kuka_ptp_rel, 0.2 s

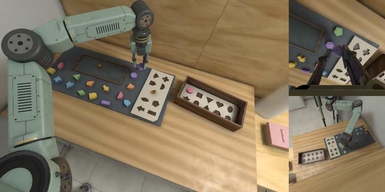R joints -39 109 90 86 71 91 -72, 782 -56 108, 0 0 -100, 42 -91 0, 32. Torso joints 618. Base. Camera 313 -213 660, 48 12 -87, 33 -94 5

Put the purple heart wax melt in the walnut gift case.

PTP_REL {A1 6.61, A2 1.42, A3 1.81, A4 -2.12, A5 -1.79, A6 -0.62, A7 -16.77}
GRIP(0.6)
